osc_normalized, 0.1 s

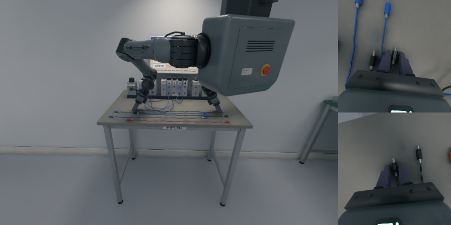R 296 -218 17, -21 -46 -87, -91 41 0, 25. L 548 348 17, 20 46 -87, 92 -40 0, 25. Base. Camera -524 539 504, 82 -36 -44, -39 -92 2

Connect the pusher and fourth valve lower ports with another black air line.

[0.003, 0.002, -0.001, 0.000, 0.000, 0.000, 1.00, 0.001, -0.002, -0.001, -0.013, 0.005, 0.000, 1.00, 0.000, 0.000, 0.000]
